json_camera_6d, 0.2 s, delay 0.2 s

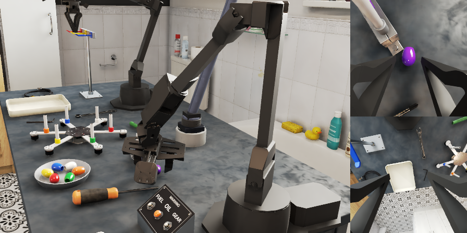R -391 -338 1376, -1 96 29, 37 27 -89, 66. L -50 139 937, 1 65 76, 99 10 -10, 44. Camera 452, 3 -95 -32
{"right": {"position": [-0.391, -0.338, 1.376], "rotation": [0.930, -0.093, 0.354, 0.366, 0.275, -0.889], "gripper": 0.066}, "left": {"position": [-0.050, 0.139, 0.937], "rotation": [0.147, -0.749, 0.646, 0.989, 0.105, -0.104], "gripper": 0.044}}

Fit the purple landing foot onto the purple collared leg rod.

{"right": {"position": [-0.391, -0.338, 1.376], "rotation": [0.931, -0.092, 0.354, 0.366, 0.274, -0.889], "gripper": 0.066}, "left": {"position": [-0.051, 0.145, 0.942], "rotation": [0.147, -0.749, 0.646, 0.989, 0.105, -0.104], "gripper": 0.044}}
